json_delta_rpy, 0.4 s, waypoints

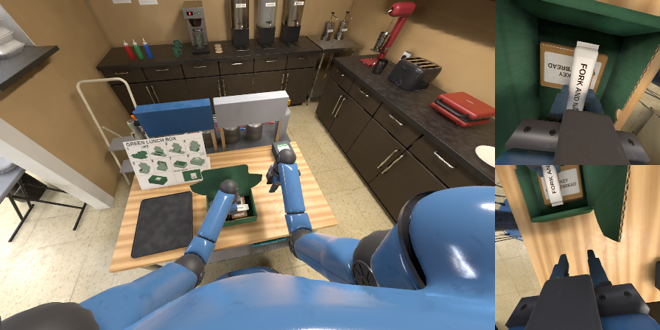R 497 -211 165, 1 17 -99, 100 -1 0, 38. L 463 -1 54, 0 1 -100, -100 0 0, 34. Base. Camera 104 -14 896, 60 -12 -79, -19 -98 0

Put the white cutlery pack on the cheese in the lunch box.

{"right": {"position": {"x": 0.0, "y": -0.3, "z": -0.1}}, "left": {"position": {"x": 0.6, "y": -0.3, "z": -3.9}, "rotation": {"roll": -0.1, "pitch": -0.1, "yaw": 0.0}, "grip": 0.53}, "base": {"forward": 0.0, "left": 0.2, "turn_left": 0.0}}
